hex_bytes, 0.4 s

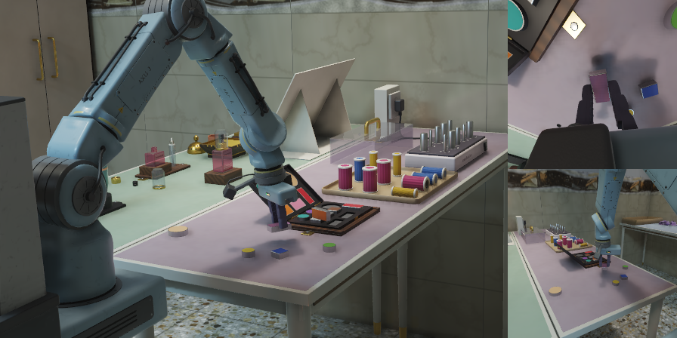R 25 526 1750, 12 99 5, 43 0 -90, 22. Camera 1375, -1 23 97, 100 5 0

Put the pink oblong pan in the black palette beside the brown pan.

BB771E7A18507F5567C8C
